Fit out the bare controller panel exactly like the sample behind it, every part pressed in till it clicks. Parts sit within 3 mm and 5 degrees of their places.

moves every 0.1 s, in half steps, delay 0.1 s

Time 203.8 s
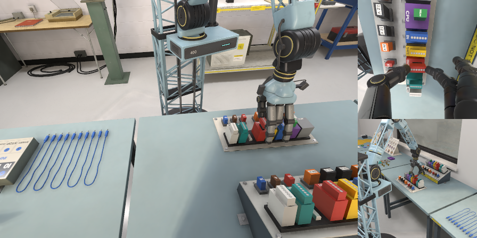C543 R578617373500600499510499400035t500471675i530595676m500529677r470596676e552458441

R500500500
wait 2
R498504502498500498500
R498508502496500496500
R498514502
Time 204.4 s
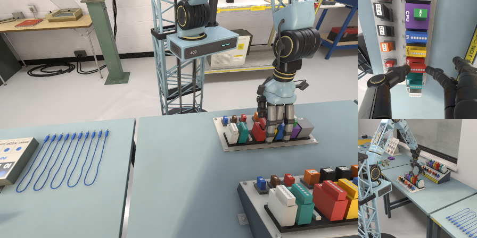C543 R578618373500600499510499400035t500471675i530595676m500529677r470596676e552458441

R500516500
R502518500
R500518500
R500518500
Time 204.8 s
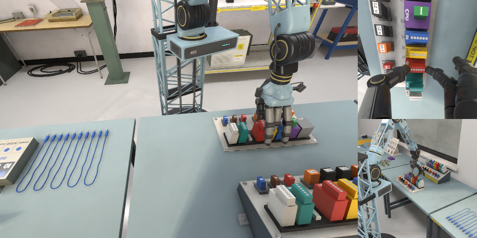C543 R578621374501600498510497401035t500471675i530595676m500529677r470596676e552459440

R500518500
R500518500t500530488m500453477r500499501
hold
Rt500531487
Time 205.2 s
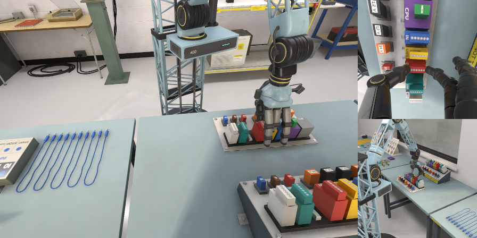C543 R578622374501600497510497401034t500471675i530595676m500529677r470596676e552460439

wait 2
R500510498t500516495m500474491
R500506498t500499500m500499500
R500504498m500500501
R500502500m500501500
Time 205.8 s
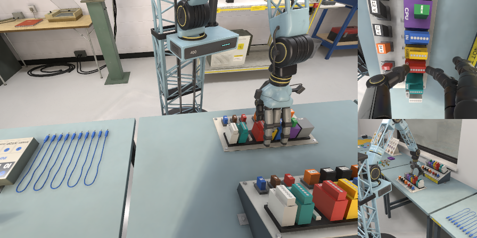C543 R578622374501600497510497401038t500469675i530595676m500530677r470595677e552460439

R500500500t500501500
R500492500t500499500
R500476500t500496500i500502499m500504500r500502499
R500456500t500490500i500515492m500509500r500516491
